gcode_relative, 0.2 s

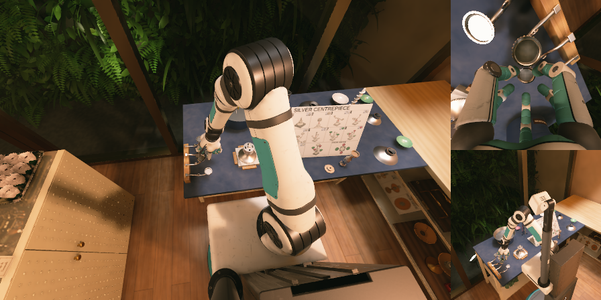R 505 198 105, 16 17 -97, 99 -10 14, 47, tips 0 -32 147, 30 -10 146, 18 26 146, -18 26 147, -29 -10 146. Base. Camera 10 178 896, 52 -8 -85, -14 -99 0

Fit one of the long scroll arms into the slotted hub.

G91 G1 X2.5 Y2.6 Z-15.6 A-0.1 B-0.2 C0.1 S46.9
